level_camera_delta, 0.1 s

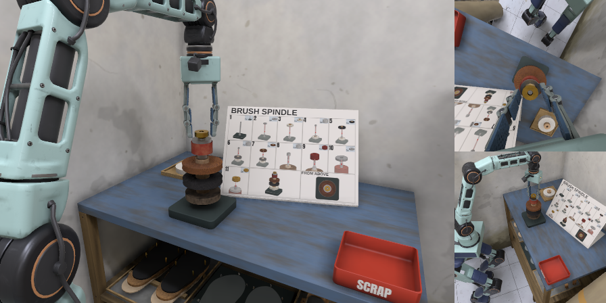R -68 195 783, 0 100 0, -98 0 -20, 49. Base. Camera 443, 0 31 95, 100 0 0

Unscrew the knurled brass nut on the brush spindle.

R500500500501534499500 B500500500
